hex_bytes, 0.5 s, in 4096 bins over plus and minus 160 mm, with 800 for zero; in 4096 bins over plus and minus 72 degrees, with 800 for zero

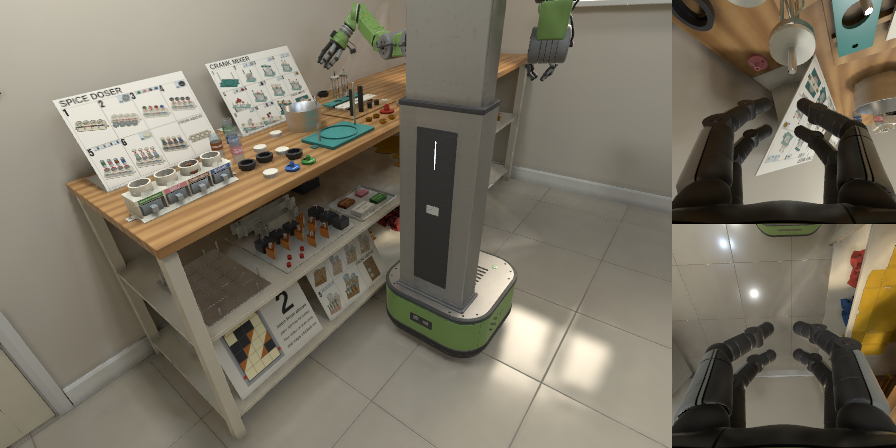R 791 396 1637, 0 100 0, -74 0 67, 20, tips 18 -18 147, 18 18 147, -18 18 147, -18 -18 146. L -81 305 1864, -67 71 -22, 30 -1 -95, 27, tips 19 21 146, 18 -21 147, -18 -22 147, -18 21 147. Base. Camera 1333, -5 53 85, 100 9 0

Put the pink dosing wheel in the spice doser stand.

800800800800800800D7D8008008008008008008008008008008008006BE599DA27FE7F77FAC93800800800800800800800800800800800800800800800
